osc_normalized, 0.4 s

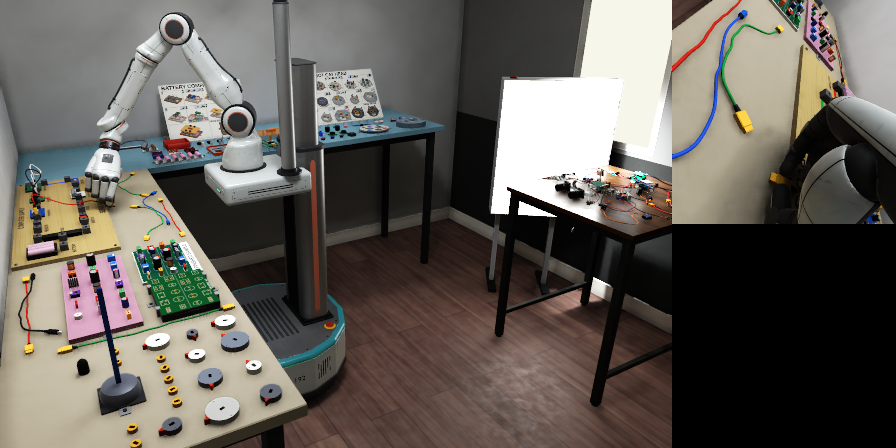R 538 -39 854, 23 -2 -97, 21 98 3, 2, tips 24 48 154, 26 80 156, 9 62 104, -14 57 93, -31 56 84. Base. Camera 618 1889 1516, -41 -83 -39, -89 45 -2

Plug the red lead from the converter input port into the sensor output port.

[0.004, 0.000, 0.043, 0.000, 0.000, 0.000, 1.00, 0.006, 0.015, -0.008, 0.003, -0.016, -0.003, 0.001, 0.001, -0.026, 0.001, 0.000, -0.026, 0.003, 0.008, -0.023, 0.000, 0.000, 0.000]
